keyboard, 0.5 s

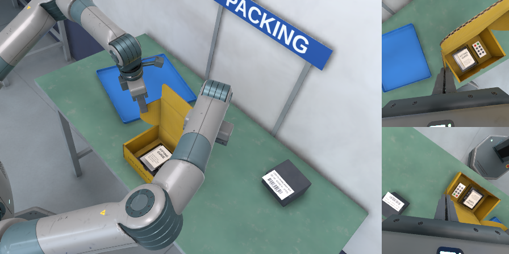R 130 825 563, 0 100 -4, -92 2 38, 3. L -63 829 752, 19 98 8, 32 2 -95, 3. Base. Camera 1827, 9 77 63, 99 -12 0

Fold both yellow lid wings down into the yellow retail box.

R> a27 f13 s6 i10 e19 l6 z3 L> a4 f15 s31 i5 q19 l10 z3
